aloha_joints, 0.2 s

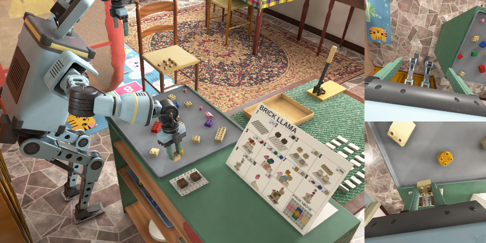R joints 73 113 -60 94 97 -69 -111, 298 -718 71, 3 -18 -98, 99 14 0, 30. L joints 156 14 -87 89 123 -101 79, 431 17 317, 0 0 -100, 0 -100 0, 110. Torso joints 332. Base. Camera -224 -1574 1036, 43 66 -62, 84 -55 0
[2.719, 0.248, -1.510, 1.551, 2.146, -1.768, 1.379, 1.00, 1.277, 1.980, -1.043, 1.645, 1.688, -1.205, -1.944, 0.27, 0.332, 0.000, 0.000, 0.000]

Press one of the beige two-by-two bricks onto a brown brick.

[2.719, 0.249, -1.510, 1.551, 2.146, -1.769, 1.379, 1.00, 1.239, 1.858, -0.950, 1.394, 1.661, -1.281, -2.020, 0.00, 0.332, 0.000, 0.000, 0.000]
